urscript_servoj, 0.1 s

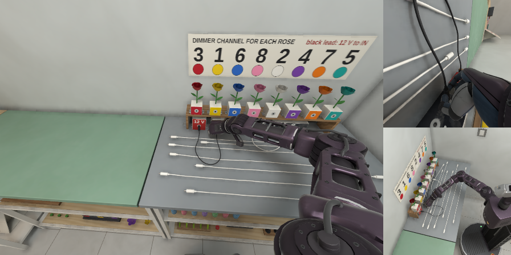R joints 55 68 -73 92 61 -28 -49, 566 -359 26, 58 -45 -68, 44 88 -20, 2, tips 16 29 90, 15 49 92, 5 38 53, -9 36 47, -18 35 42. Torso joints 636. Base. Camera 127 -36 542, 67 -29 -68, -39 -92 0
servoj([0.9572, 1.1891, -1.2711, 1.5970, 1.0589, -0.4870, -0.8638])
rq_move(249)
set_thumb([0.016, 0.029, 0.090])
set_index([0.015, 0.049, 0.092])
set_middle([0.005, 0.038, 0.053])
set_ring([-0.009, 0.036, 0.047])
set_little([-0.018, 0.035, 0.042])
set_torso([0.636])
set_base([0.000, 0.000, 0.0000])

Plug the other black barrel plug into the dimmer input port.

servoj([0.9641, 1.1811, -1.2739, 1.5768, 1.0783, -0.4854, -0.8854])
rq_move(255)
set_thumb([0.017, 0.036, 0.087])
set_index([0.016, 0.042, 0.088])
set_ring([-0.009, 0.035, 0.047])
set_little([-0.018, 0.035, 0.043])
set_base([0.000, 0.000, -0.0001])
